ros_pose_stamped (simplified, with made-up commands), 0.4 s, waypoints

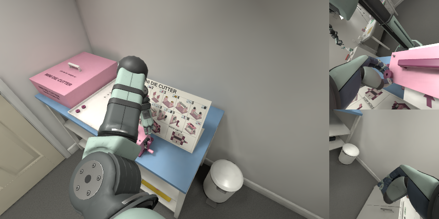R 393 -411 243, -1 0 -100, 94 35 -1, 0, tips 18 37 68, 15 38 104, 5 37 62, -9 34 56. L 297 495 125, 0 -1 -100, 28 96 0, 19, tips 11 -24 104, 20 -56 105, 5 -55 105, -9 -35 49. Base. Head 54 46. Camera 103 66 754, 40 57 -72, 81 -58 0
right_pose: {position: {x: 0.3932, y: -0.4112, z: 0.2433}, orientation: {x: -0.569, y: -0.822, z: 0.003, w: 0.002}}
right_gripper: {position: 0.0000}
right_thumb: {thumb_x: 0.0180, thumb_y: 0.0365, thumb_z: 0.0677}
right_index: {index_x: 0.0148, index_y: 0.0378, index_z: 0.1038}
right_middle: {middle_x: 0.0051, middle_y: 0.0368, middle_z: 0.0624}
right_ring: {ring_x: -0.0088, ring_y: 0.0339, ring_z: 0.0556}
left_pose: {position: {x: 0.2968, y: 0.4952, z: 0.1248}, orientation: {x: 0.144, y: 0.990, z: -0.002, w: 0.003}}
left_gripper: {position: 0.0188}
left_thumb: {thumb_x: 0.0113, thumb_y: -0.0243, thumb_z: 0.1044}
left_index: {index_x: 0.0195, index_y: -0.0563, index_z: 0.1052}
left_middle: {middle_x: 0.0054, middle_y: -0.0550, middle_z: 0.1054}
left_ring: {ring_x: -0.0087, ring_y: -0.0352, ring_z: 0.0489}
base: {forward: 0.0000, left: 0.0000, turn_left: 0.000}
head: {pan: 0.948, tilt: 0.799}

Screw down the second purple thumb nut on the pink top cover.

right_pose: {position: {x: 0.3928, y: -0.4113, z: 0.2434}, orientation: {x: -0.569, y: -0.822, z: 0.003, w: 0.002}}
right_thumb: {thumb_x: 0.0186, thumb_y: 0.0367, thumb_z: 0.0672}
right_index: {index_x: 0.0142, index_y: 0.0391, index_z: 0.1041}
right_middle: {middle_x: 0.0051, middle_y: 0.0368, middle_z: 0.0622}
right_ring: {ring_x: -0.0088, ring_y: 0.0339, ring_z: 0.0555}
left_pose: {position: {x: 0.2957, y: 0.4949, z: 0.1269}, orientation: {x: 0.522, y: 0.853, z: -0.004, w: 0.000}}
left_gripper: {position: 0.0040}
left_thumb: {thumb_x: 0.0128, thumb_y: -0.0323, thumb_z: 0.1024}
left_index: {index_x: 0.0195, index_y: -0.0512, index_z: 0.1042}
left_middle: {middle_x: 0.0054, middle_y: -0.0501, middle_z: 0.1035}
left_ring: {ring_x: -0.0087, ring_y: -0.0360, ring_z: 0.0472}
base: {forward: -0.0001, left: 0.0001, turn_left: 0.000}
head: {pan: 0.947, tilt: 0.799}
